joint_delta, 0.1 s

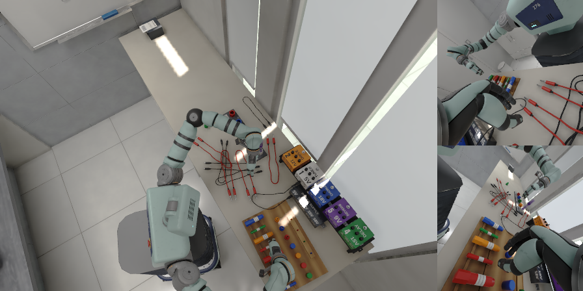R joints 80 77 -36 104 144 -95 -3, 517 -202 153, 0 0 -100, 17 99 0, 18, tips 13 24 104, 18 55 105, 4 55 105. L joints 135 76 -110 94 -51 83 80, 518 186 162, 0 0 -100, 25 97 0, 21, tips 13 -23 104, 18 -56 105, 3 -56 105. Torso joints 110. Base. Camera 370 -286 1509, 1 43 -90, 97 -21 -8

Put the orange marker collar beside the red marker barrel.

R499499499495501498496501t500500500i500500500m500501500 L498495500495501500499501t500500500i500499500m500500500 B492507484
